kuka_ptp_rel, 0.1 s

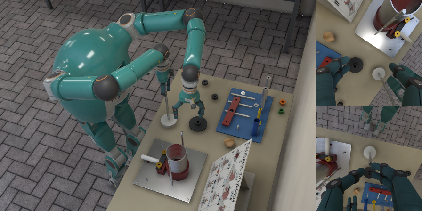R joints 128 28 -86 98 115 -78 -28, 352 88 244, 0 0 -100, -49 87 0, 14, tips 0 -19 144, 12 13 145, -12 13 145. L joints 111 50 -89 93 -71 72 -72, 494 60 193, 1 -15 -99, -71 -70 10, 91, tips 0 55 145, 12 -53 147, -12 -54 146. Torso joints 466. Base. Camera 1080 -730 1463, -44 46 -77, 79 60 -10

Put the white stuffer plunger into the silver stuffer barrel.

R: PTP_REL {A1 -0.83, A2 -0.29, A3 -0.56, A4 0.58, A5 -1.04, A6 0.89, A7 0.51}
R: GRIP(15.0)
R: SET_thumb({thumb_x 0.0, thumb_y -8.4, thumb_z 3.3})
R: SET_index({index_x 0.0, index_y 6.0, index_z 2.5})
R: SET_middle({middle_x 0.0, middle_y 6.0, middle_z 2.5})
L: GRIP(91.4)
